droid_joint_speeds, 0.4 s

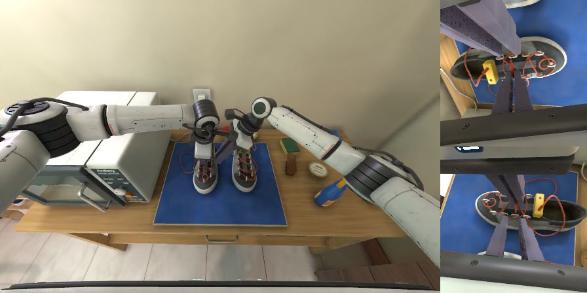R joints 59 19 -61 73 83 -77 -48, 516 8 123, -8 53 -84, 100 4 -7, 22. L joints 82 17 -97 88 -110 84 -15, 512 70 119, 20 12 -97, -98 -1 -20, 5. Torso joints 362. Base. Head 0 49. Camera 148 0 608, 66 0 -75, 0 -100 0

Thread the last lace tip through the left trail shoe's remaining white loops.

[-0.42, 0.25, 0.26, 0.12, 0.23, 0.40, -0.53, 0.83, -0.01, -0.18, -0.10, -0.15, -0.05, 0.13, 0.03, 1.00, 0.000, 0.000, 0.000, 0.000, 0.00, 0.00]
